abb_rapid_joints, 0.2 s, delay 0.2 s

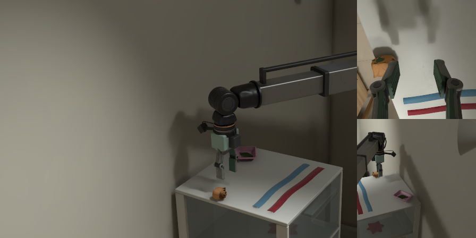R joints 33 90 195 195 0 -90 64, 763 -459 945, -1 0 -100, -99 12 1, 48. Torso joints 687. Camera 2010 374 1708, -73 -59 -36, -60 79 -7
MoveAbsJ [32.7,89.7,195.4,195.3,-0.4,-90.2,64.1], vmax, fine, tool0;
g_MoveTo 48.1;
Set_torso [686.9];

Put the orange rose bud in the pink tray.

MoveAbsJ [29.7,89.6,215.4,215.4,-0.2,-89.8,68.4], vmax, fine, tool0;
